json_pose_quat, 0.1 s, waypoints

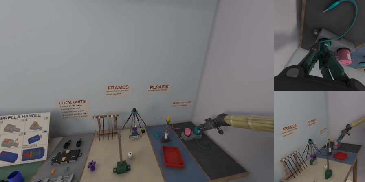R 995 -239 113, 48 34 -81, -64 77 -5, 10. Base. Camera 138 35 707, 87 36 -33, 38 -92 0
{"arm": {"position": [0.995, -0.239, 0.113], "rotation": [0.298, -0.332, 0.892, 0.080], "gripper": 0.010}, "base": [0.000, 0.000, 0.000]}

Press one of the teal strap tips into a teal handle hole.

{"arm": {"position": [0.995, -0.239, 0.115], "rotation": [0.299, -0.331, 0.891, 0.080], "gripper": 0.020}}
